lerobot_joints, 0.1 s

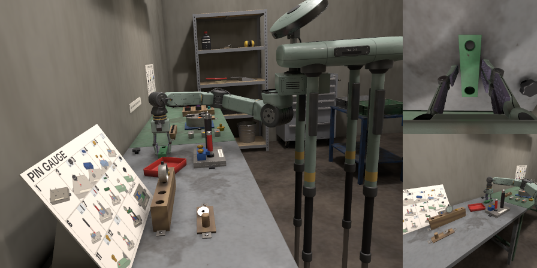R joints 44 97 -83 93 -83 96 -51, 764 27 22, 0 0 -100, 98 19 0, 49. Torso joints 606. Base. Camera 336 1387 446, 17 -96 -25, -99 -15 -7
{"j1.pos": 44.1, "j2.pos": 96.9, "j3.pos": -83.0, "j4.pos": 93.1, "j5.pos": -82.7, "j6.pos": 96.4, "j7.pos": -51.1, "grip.pos": 41, "t1.pos": 605.9, "forward.pos": 0.0, "left.pos": 0.0, "turn_left.pos": 0.0}

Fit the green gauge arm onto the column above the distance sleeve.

{"j1.pos": 44.1, "j2.pos": 96.9, "j3.pos": -83.0, "j4.pos": 93.1, "j5.pos": -82.7, "j6.pos": 96.4, "j7.pos": -51.1, "grip.pos": 20, "t1.pos": 605.9, "forward.pos": 0.0, "left.pos": 0.0, "turn_left.pos": 0.0}
